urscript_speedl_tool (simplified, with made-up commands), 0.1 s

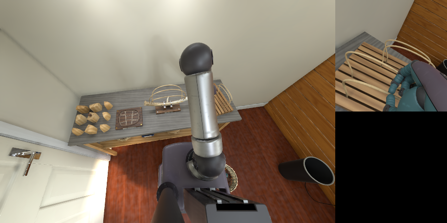R 306 695 573, -11 96 24, 95 4 30, 0, tips 18 36 106, 20 51 107, 6 44 70, -10 40 62, -21 39 56. Base. Head 0 60. Camera 864, 0 87 50, 100 0 0

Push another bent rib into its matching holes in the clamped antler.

speedl(in_tool([0.022, 0.007, -0.095, 0.00, 0.00, 0.00]), a=5)
rq_move(255)
set_thumb([0.000, 0.000, 0.000])
set_index([0.000, 0.000, 0.000])
set_middle([0.000, 0.000, -0.015])
set_ring([0.001, -0.001, -0.015])
set_little([0.000, 0.000, 0.000])
set_base([0.000, 0.000, 0.00])
set_head([0.00, 0.00])
